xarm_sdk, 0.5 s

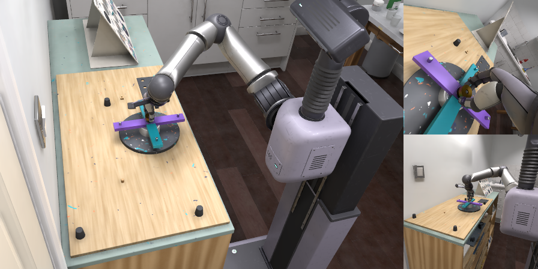R 422 -289 86, -1 2 -100, -1 -100 -2, 22, tips 13 22 104, 20 57 105, 5 56 105, -8 36 47. Base. Camera 620 656 898, -28 -69 -67, -95 30 9
arm.set_servo_cartesian([422.2, -288.8, 86.4, -179.1, 0.4, -0.5])
arm.set_gripper_position(232)
arm.move_thumb(12.5, 22.1, 104.1)
arm.move_index(20.0, 56.8, 105.2)
arm.move_middle(5.5, 56.4, 104.7)
arm.move_ring(-8.2, 35.9, 46.9)
base.move(0.0, 0.0, 0.0)

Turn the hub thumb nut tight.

arm.set_servo_cartesian([423.4, -290.0, 87.2, -179.8, -0.1, 9.6])
arm.set_gripper_position(323)
arm.move_thumb(12.1, 16.6, 104.2)
arm.move_index(20.1, 61.8, 105.3)
arm.move_middle(4.8, 60.8, 104.9)
arm.move_ring(-8.2, 35.9, 46.8)
